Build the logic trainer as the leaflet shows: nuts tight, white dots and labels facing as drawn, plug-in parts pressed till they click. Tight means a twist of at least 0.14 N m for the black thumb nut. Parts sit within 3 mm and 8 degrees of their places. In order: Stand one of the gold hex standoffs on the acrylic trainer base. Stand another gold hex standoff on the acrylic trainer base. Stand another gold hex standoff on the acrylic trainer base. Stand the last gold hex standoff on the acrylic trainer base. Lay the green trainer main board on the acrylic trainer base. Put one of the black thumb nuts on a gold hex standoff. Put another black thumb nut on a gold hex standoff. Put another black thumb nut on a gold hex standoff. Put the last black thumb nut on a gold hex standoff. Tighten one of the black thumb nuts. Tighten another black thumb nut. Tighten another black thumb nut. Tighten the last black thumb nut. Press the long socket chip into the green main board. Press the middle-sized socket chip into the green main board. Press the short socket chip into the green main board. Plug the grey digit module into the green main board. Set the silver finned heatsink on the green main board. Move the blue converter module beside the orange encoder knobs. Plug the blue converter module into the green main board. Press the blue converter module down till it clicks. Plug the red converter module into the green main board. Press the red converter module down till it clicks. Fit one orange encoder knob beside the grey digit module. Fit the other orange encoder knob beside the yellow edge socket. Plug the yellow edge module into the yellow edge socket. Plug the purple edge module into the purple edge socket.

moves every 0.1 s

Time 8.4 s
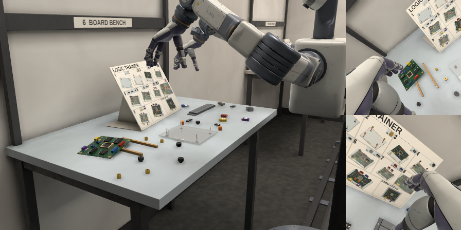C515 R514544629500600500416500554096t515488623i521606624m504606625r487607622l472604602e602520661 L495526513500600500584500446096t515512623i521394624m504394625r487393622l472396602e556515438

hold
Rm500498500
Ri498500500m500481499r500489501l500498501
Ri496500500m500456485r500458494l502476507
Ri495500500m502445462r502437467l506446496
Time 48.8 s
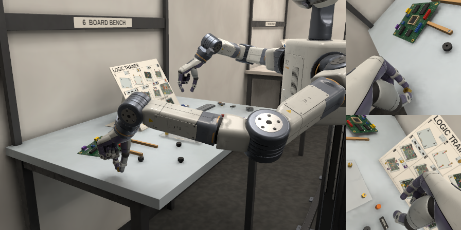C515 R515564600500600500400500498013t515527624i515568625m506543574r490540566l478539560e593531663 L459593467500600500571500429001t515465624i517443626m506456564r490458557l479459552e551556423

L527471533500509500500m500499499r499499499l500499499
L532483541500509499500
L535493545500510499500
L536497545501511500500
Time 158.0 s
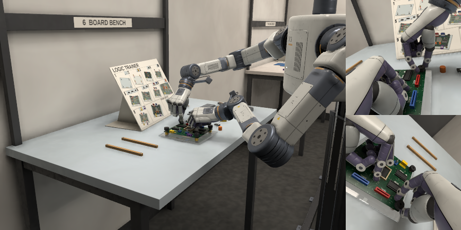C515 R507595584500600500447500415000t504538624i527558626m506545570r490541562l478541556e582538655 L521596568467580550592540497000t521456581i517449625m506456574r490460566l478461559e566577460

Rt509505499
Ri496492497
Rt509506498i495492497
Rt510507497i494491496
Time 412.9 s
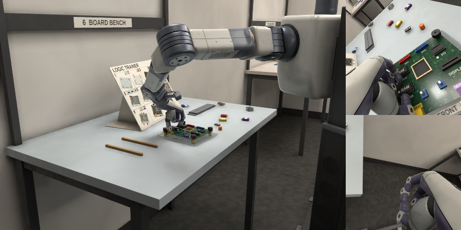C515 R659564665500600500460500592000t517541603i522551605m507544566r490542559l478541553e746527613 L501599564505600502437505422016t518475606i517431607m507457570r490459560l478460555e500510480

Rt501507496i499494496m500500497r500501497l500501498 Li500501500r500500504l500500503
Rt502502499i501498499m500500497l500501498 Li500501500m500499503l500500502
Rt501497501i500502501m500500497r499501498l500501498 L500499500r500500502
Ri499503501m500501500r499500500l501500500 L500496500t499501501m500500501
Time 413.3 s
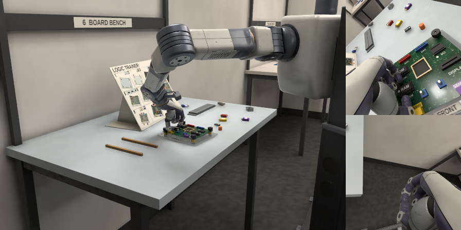C515 R659564665500600500460500592000t517540604i521552606m507545563r490543556l478542551e746527613 L501598564504600502437504422018t518477606i517432608m506456574r490459564l478460558e500510479

Ri499502501m500500502r500499502l501499502 L500494500r500501501l501500501
Rt500502499i500498499m500499504r500498503l501498503 L500494500t499498500r500501501
Rt501509496i501492496r500499503 L500496500t500496500
Rt502514493i502487492m500500501r500500501 L499498499
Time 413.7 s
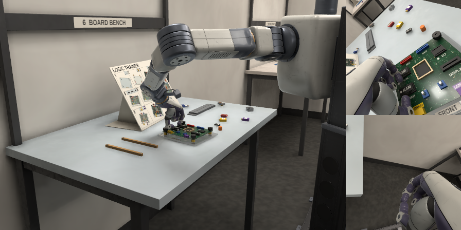C515 R658564664500600500460500592000t517541604i521551606m507544566r490542559l479540553e746527613 L501596564505600502437505422016t517476607i517432608m506457574r490460566l479460559e501509478

Rt502511494i501490493m500501498r500501498l500501498
Rt501506497i500494497m500500497
Rt501501499i500499499m500500497r500501497
Rt500498501i499502501m500501497r500501498l500501498 Lt501497500i501505500
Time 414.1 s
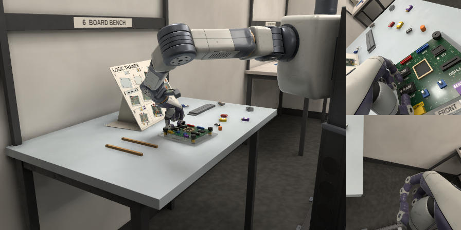C515 R658564664500600500460500592000t517541604i523550606m507544563r490543557l478541552e746527613 L501596564505600502437505422014t517474607i517432608m506457574r490460566l479460559e501509478

Rm500500501r499500500l501500500
Rm500500503r500499502l501499502 Lt501497500i501505500
Rt501504498i501496498m500499505r500499504l501499503 Lt500497500i500505500
Rt502510494i502490494m500500503r500499502 Li500505500
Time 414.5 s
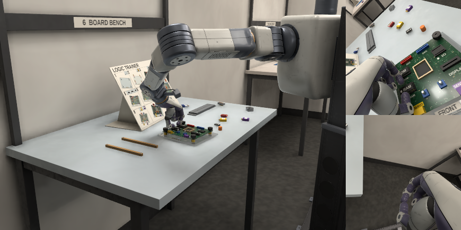C515 R658564665500600500460500592000t517540605i520552607m507544565r490542558l479541553e746527613 L501596564505600502437505422008t518470607i518438608m506457574r490460566l479460559e501509478

Rt502513492i502488491m499500500r500500499l500501500 Lt500497500i501505500
Rt502509495i502492495m500500497r500501497l500501498 Lt500497500i501505500
Rt501504498i501496498 Lt500497500i501505500
Rt501499501i501501501m500500497r500501498l500501498 Lt500496499i500505499
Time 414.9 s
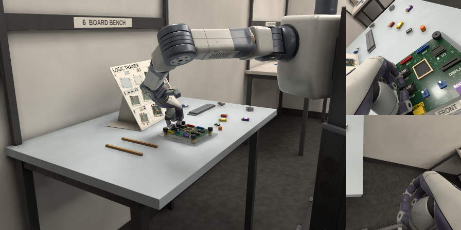C515 R658564665500600500460500592000t517541604i519551606m507544564r490543557l478542552e746527613 L501596564505600502437505422001t518466607i519445608m506457574r490460566l479460559e501509478

Rt501498501i501502501m500501499l500500499 Li500504499
Rm500500501r500499501l501499501 Lt500497500i500503500
Rt500500499i500499499m500500504r500499503l501499503 Lt500497500
Rt501507496i501493495m500499504r500499503l501499503 L500501500t500497500
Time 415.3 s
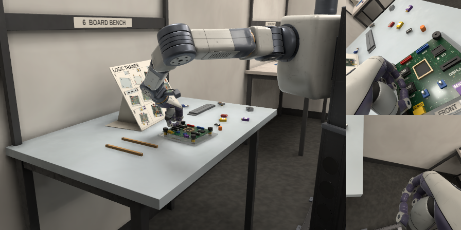C515 R658564665500600500460500592000t518539605i520553607m506544565r490542557l479541552e746527613 L501596564505600502437505422000t518463607i519448608m506457574r490460566l479460559e501509478

Rt502513493i502488492m500500501r500500501l500500501 L500503500t500495500
Rm500500498r500501498l500501498 L500505500t500495500
Rt501506497i500494497m500500497 L500505500t500498498i501503498
Rt501501499i501499499m500500497r500501498l500501498 L500505500t501497497i501505497m500500498r500500498l500500499
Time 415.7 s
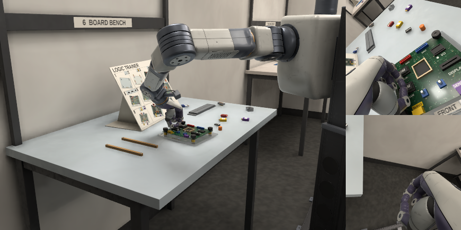C515 R659564664500600500460500592000t517541604i521551606m506544564r490543557l478542552e746527613 L501597564505600503437505422000t518460607i519448608m506457574r490460566l479460559e501509479

Rt500498501i499502501m500501497r499501498l500501498 L500507500t501492494i502510494m500500497r500500497l500500497
Rm500501500r499500500l501500500 L499508499t502486492i503514491m500500497
Rm500500503r500499502l501499502 L499510499t502485491m500500497r500500497l501500498
Rt501503498i501496498m500499505r500498504l501498503 L499511499m500500497r500500497l501499498
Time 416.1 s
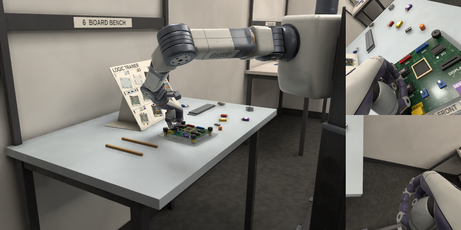C515 R659564664500600500460500592000t517540605i520553607m506545564r490543557l478542551e746527613 L501598564504600503437505422000t518460605i520450606m506457571r490460562l479460556e500510479

Rt502510494i502490494m500499503r500499502 L499513499t502485492m500500497l501499498
Rt502513492i502488491m500500499r500500499l501500500 L499515499m500500497r500500497l500500498
Rt502508496i502493495m500500497r500501497l500501498 L499501500m500500497l500500498
Rt501503498i501497498 Lm500500497r500499497l500500498
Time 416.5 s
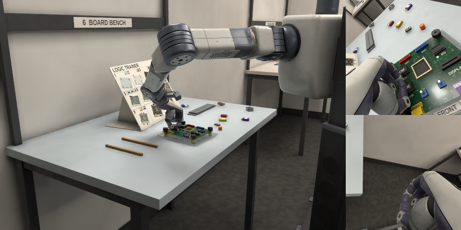C515 R659564664499600500460500592000t517541604i519551606m507544565r490542558l479541552e746527613 L501598564504600503437505422000t517460605i519450607m506457567r490460559l479460554e500510479

Rt500498501i500502501m500500497r500501498l500501498 Lm500500497l500499498
Rm500501499r500501500l500501500 Lm500499498
Rm500500502r500500502l500500502 Lm500499498r500499499l500499499
Rm500500504r500499503l501499503 Ll500499499
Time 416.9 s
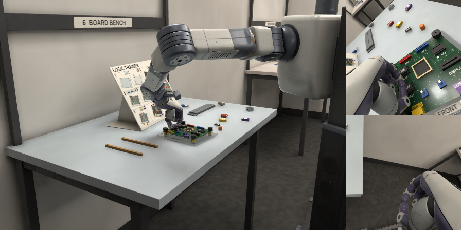C515 R659564664500600500460500592000t517539605i519553607m507545563r490543557l478542552e746527613 L501598564505600503437505422000t517460606i519450607m506456564r490459557l478459552e500510479

Rt501506497i501494496m500499504r500499503 L499500499i503513491m500499499r499499499
Rt502512493i502488492m500500501r500499501 L500495499r499499499
Rt502513492i503488492m500500499r500500498l500500499 L500490499r499499499
Rt502509495i502492495m500500497l500500498 L500487500
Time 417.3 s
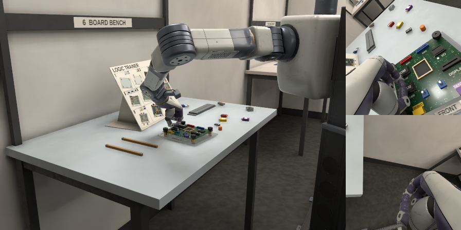C515 R658564665500600500460500592000t517541604i520551606m507544566r490542559l479541553e746527613 L501596564505600502437505422000t517459606i519450607m506455563r490458556l478458551e501509478

Rt501503499i501497499m500500497r500501497 L500490500r500499500
Rt500498501i500502501m500500497l500501498 L500495500
Rm500501499l500501499
Rm500500502r500500501l500500501
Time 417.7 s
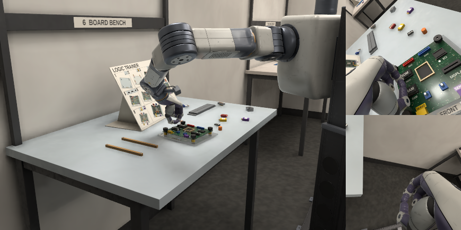C515 R658564665500600500460500592000t517540605i520553607m507544563r490543556l478542551e746527613 L501593564505600502437505422000t517459606i519450607m506455563r490457556l478458551e502509477

Rt501502499i501498499m500500504r500499503l501499503
Rt502508495i502492495 L500498500t502488492i503511492m500500499r500499499l500500499
Rt503513492i503487492m500500501r500500501l500500501 L501490502t501495496i501503496m500500502r500500501l501501501
Rt502510494i500491494m500500497r500501498l500501498 L502481506t500509500i499488500m500502507r500502504l501502505
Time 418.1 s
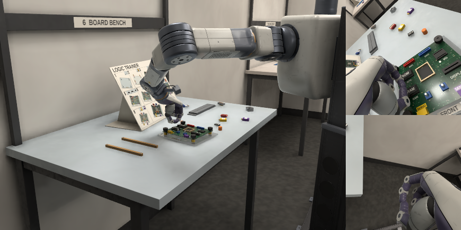C515 R658564665500600500460500592000t517541604i523550606m507544566r490542559l479541554e746527613 L501592564505600502437505422000t517459606i519449607m506455562r490457556l478458551e502508477

Rt501505497i498496498 L507473516t499520501i498481501m500501507r500503509l501502508
Rt501500500i501500500r499501497l500501498 L512469528t499520502i498482502m500501508r500502505l500501504
Rt501498501i500502501m500501498l500501498 L516468538i498487501m500500506l500500502
Rm500500501r500500501l500500501 L517471543r500500502l500500502
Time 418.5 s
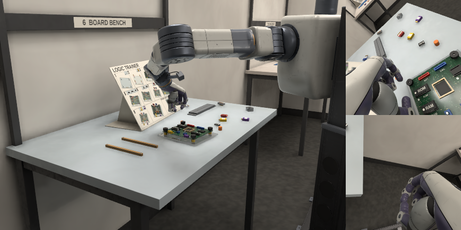C515 R659564664500600500460500592000t517540604i521552607m507545563r490543556l478542551e746527613 L505580574504600503437505422021t517479607i517430608m506457572r490460563l478460557e500509480

Rm500500503r500499502l501499502 L518474545l501501503
Rt501505497i501495497m500499504r500499503l501498503 L518475545l500500502
Rt502511493i502490493m500500502 L518476543t500499500r500500502l500500501
Rt502513492i502489492m500500499r500500499l500500499 L517478541i500501500r500500501
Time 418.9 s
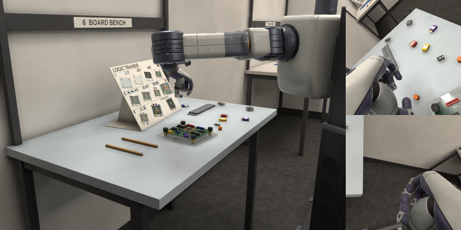C515 R658564664500600500460500592000t517541604i520551606m507544566r490542559l479540553e746527613 L512570592505600502437505422024t517480607i517426608m506456574r490460565l478461560e494512493

Rt502507496i501493496m500500497r500501497 L513482533
Rt501502499i501498499m500500497l500501498 L510488524
Rt501498501i501502501m500500497r500501498l500501498 L505493513
Rm500501500r500501500l500501500
